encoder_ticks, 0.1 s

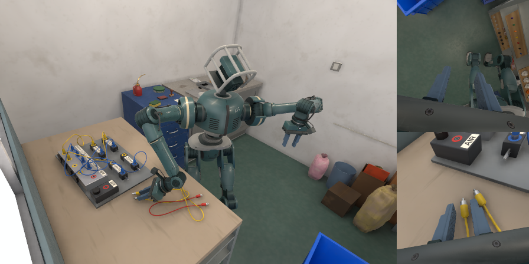R joints -63 140 22 103 -100 90 161, 387 -467 31, -21 -79 -57, -97 25 0, 25. L joints 127 61 -99 114 118 -104 45, 362 262 257, -2 -2 -100, -17 -99 3, 40. Torso joints 370. Base. Camera 1095 -415 817, -82 23 -52, 21 97 8
1331,3646,2304,3223,914,3070,3875,25,3493,2746,921,3346,3387,869,2565,40,370,0,0,2048

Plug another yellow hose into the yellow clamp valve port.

1307,3635,2309,3212,894,3064,3877,25,3494,2746,921,3345,3387,868,2564,40,370,0,0,2048
